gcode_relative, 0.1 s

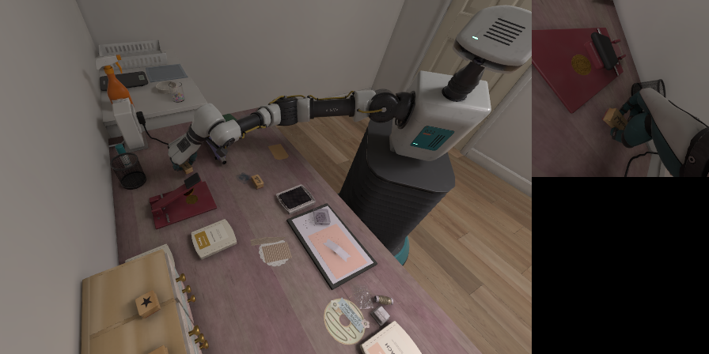R 421 -785 47, -31 -29 -90, 84 -54 -12, 12, tips 15 28 124, 15 67 125, 7 43 69, -9 40 61, -21 40 56. Camera 930 -350 635, -68 -18 -71, -31 95 5

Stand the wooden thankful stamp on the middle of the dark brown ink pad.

G91 G1 X0.0 Y0.0 Z1.5 A0.0 B0.0 C0.0 S0.0
